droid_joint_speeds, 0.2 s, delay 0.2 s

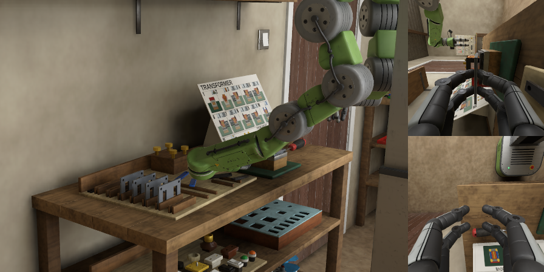R joints 50 -18 71 65 73 -162 -67, 333 -497 136, 0 0 -100, 0 100 0, 22, tips 18 -19 146, 18 19 147, -18 19 147, -18 -19 146. L joints 6 -25 65 26 123 -115 -75, 411 -21 84, 0 -100 -5, 0 5 -100, 0, tips 18 6 145, 18 -8 146, -18 -7 146, -18 7 145. Torso joints 774. Base. Camera -525 1487 536, 58 -78 -22, -80 -60 2

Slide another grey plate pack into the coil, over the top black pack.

[0.00, 0.00, 0.00, 0.00, 0.00, 0.00, 0.00, 0.83, 0.000, 0.000, 0.000, 0.000, 0.000, 0.000, 0.000, 0.000, 0.000, 0.000, 0.000, 0.000, -0.06, 0.04, -0.07, -0.01, 0.01, 0.07, -0.09, 1.00, 0.000, 0.000, 0.000, 0.000, 0.000, 0.000, 0.000, 0.000, 0.000, 0.000, 0.000, 0.000, 0.000, 0.000, 0.000, 0.00]
